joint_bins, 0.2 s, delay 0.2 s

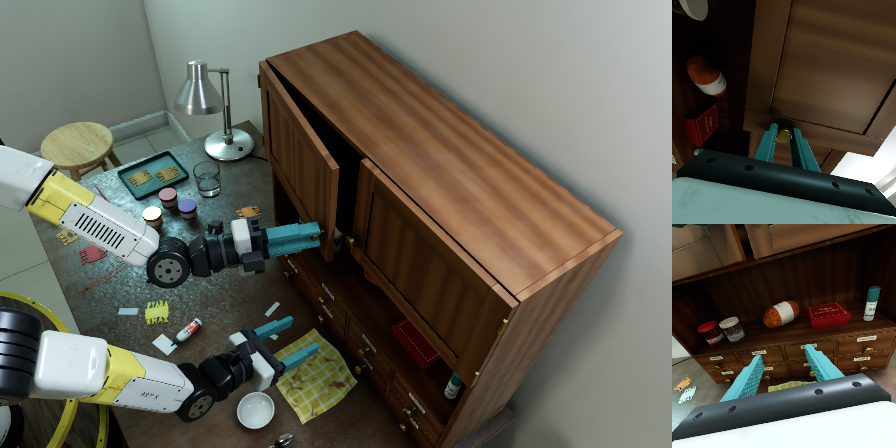R joints 42 27 15 125 -44 -41 6, 683 -327 1015, 92 13 -36, 14 -99 0, 70. L joints -41 38 -3 96 29 -45 63, 754 -261 1222, 95 -32 1, -1 0 100, 24. Camera 392 -800 1989, 40 53 -75, 82 -57 5

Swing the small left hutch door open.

128 128 128 128 128 128 128 162 150 109 141 160 78 122 160 1
